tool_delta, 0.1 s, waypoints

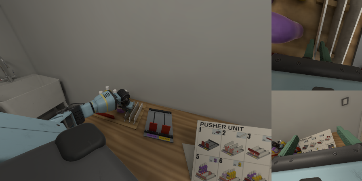R 482 101 -138, 31 8 95, 95 8 -31, 110. L -63 573 613, 10 95 29, 93 1 -36, 17. Base. Head 41 31. Camera 1432, 0 52 85, 100 0 0

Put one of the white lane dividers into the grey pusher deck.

R500500500500500500500 L501500499500500500483 B500500500 E498500
